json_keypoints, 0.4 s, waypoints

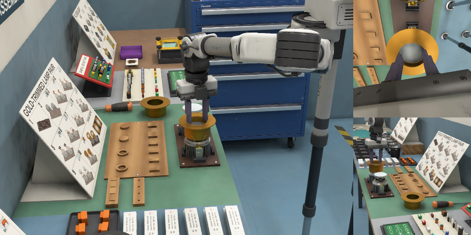R 572 -12 130, -1 -1 -100, -98 -19 1, 40. Base. Camera 766 1242 741, -10 -90 -43, -99 12 -2
{"arm": {"points": [572.8, -10.5, 250.2, 600.9, -6.0, 129.9, 542.4, -17.3, 130.5]}, "base": [0.0, 0.0, 0.000]}

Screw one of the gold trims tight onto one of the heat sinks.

{"arm": {"points": [572.6, -10.7, 236.4, 605.5, -5.2, 116.0, 537.7, -18.2, 116.7]}, "base": [-0.1, 0.0, 0.000]}
